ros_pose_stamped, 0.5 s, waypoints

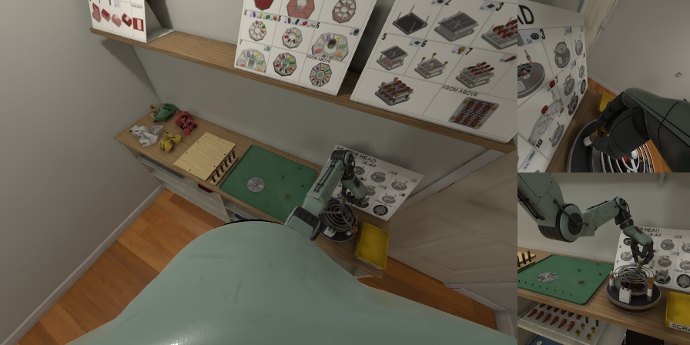R 447 -496 1012, 0 1 -100, -69 -72 0, 16, tips 20 39 149, 31 74 150, 8 73 149, -13 48 73. Base. Camera 101 -7 1807, 56 -5 -83, -10 -100 0
pose: {position: {x: 0.4474, y: -0.4956, z: 1.0118}, orientation: {x: -0.927, y: 0.375, z: 0.003, w: 0.003}}
gripper: {position: 0.0155}
thumb: {thumb_x: 0.0201, thumb_y: 0.0386, thumb_z: 0.1488}
index: {index_x: 0.0311, index_y: 0.0737, index_z: 0.1501}
middle: {middle_x: 0.0077, middle_y: 0.0729, middle_z: 0.1493}
ring: {ring_x: -0.0134, ring_y: 0.0485, ring_z: 0.0734}
base: {forward: 0.0000, left: 0.0000, turn_left: 0.000}

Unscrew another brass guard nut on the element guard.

pose: {position: {x: 0.4474, y: -0.4962, z: 1.0120}, orientation: {x: -1.000, y: 0.013, z: -0.002, w: -0.002}}
gripper: {position: 0.0005}
thumb: {thumb_x: 0.0207, thumb_y: 0.0533, thumb_z: 0.1446}
index: {index_x: 0.0298, index_y: 0.0664, index_z: 0.1481}
middle: {middle_x: 0.0076, middle_y: 0.0672, middle_z: 0.1475}
ring: {ring_x: -0.0134, ring_y: 0.0505, ring_z: 0.0675}
base: {forward: 0.0002, left: 0.0000, turn_left: 0.000}
